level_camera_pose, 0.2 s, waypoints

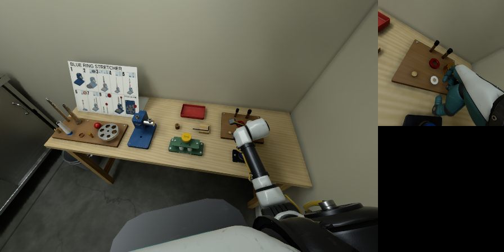R 296 679 456, 0 100 -1, 43 1 90, 25, tips 17 19 106, 16 74 107, 6 44 74, -10 40 66, -22 39 60. Base. Camera 1543, 0 79 61, 100 0 0
R574670364500600499543501590025t500500500i500500500m500500500r500500500l500500500 B500500500

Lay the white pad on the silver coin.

R575674372501600500547500588025m500500499
